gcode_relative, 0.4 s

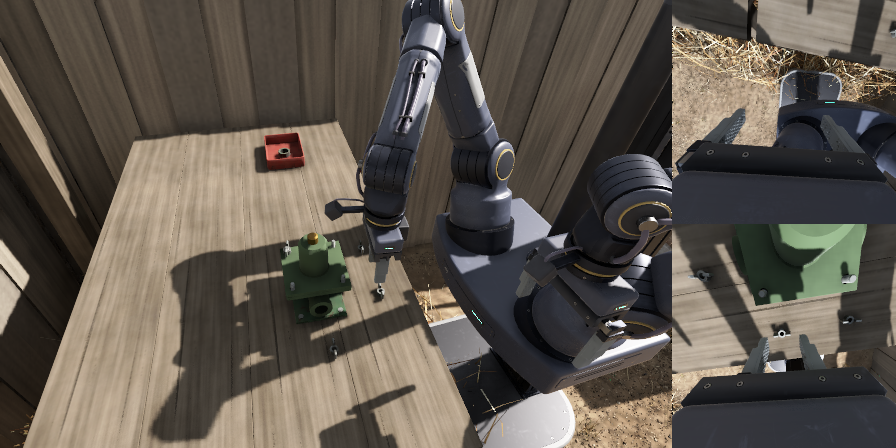R 382 -25 80, 1 0 -100, -15 -99 0, 44. L 220 220 173, 0 0 -100, 0 -100 0, 110. Base. Camera 607 440 641, -22 -72 -66, -96 29 0

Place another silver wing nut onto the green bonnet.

T1 G91 G1 X-9.3 Y5.9 Z-28.5 A0.0 B0.1 C2.2 S43.7
